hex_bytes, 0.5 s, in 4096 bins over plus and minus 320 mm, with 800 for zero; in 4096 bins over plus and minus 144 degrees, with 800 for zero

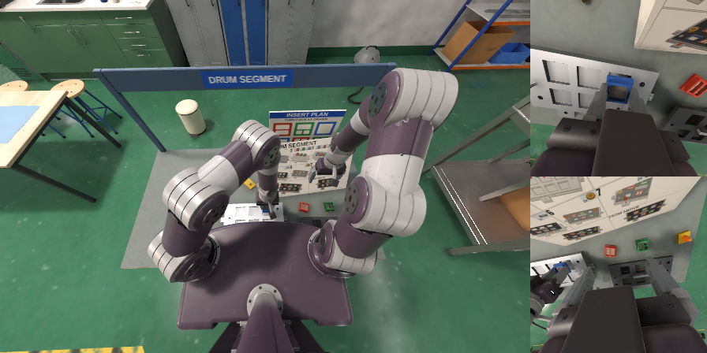R 241 653 351, 0 100 0, 100 0 2, 94. L 8 800 284, -1 100 0, 100 1 3, 39. Base. Camera 884, 0 87 49, 100 0 0

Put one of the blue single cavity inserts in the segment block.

8057FF8018008008000007EB81385C8007FD804B09800800800
